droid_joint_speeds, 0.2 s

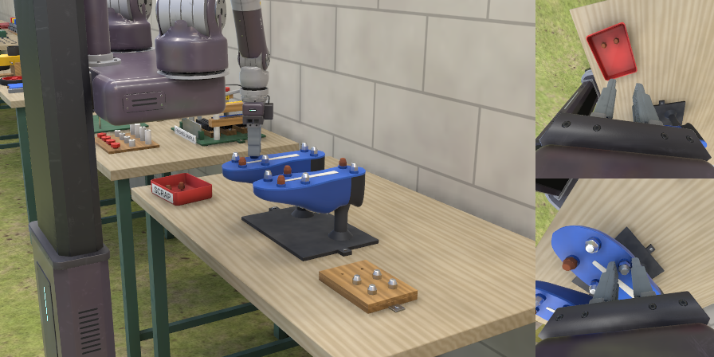R joints -47 45 40 69 1 26 79, 349 126 192, 0 0 -100, 54 84 0, 25. L joints 41 12 66 84 -1 17 -151, 299 394 233, 0 1 -100, 93 -36 0, 30. Torso joints 930. Base. Camera -439 -1363 641, 46 84 -30, 87 -49 -1

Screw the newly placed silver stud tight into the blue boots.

[0.01, 0.01, -0.01, -0.01, 0.00, 0.01, -2.18, 0.74, 0.00, 0.00, 0.00, 0.00, 0.00, 0.00, 0.00, 0.68, 0.000, 0.000, 0.000, 0.00]
